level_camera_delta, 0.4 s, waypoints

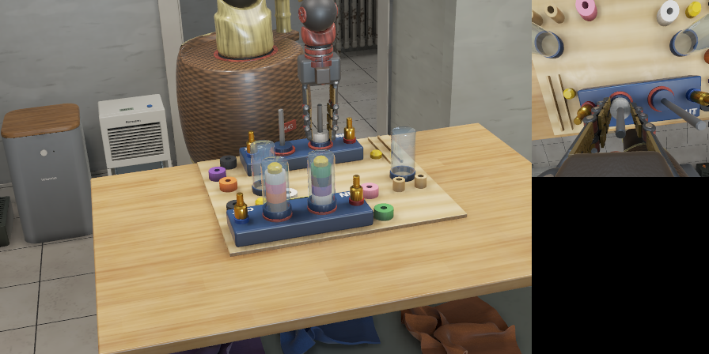R 89 684 1653, -1 100 0, -99 -1 -14, 38. Base. Camera 769, -2 44 90, 100 6 0

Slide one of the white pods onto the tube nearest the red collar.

R500502500500500500515 B500500500
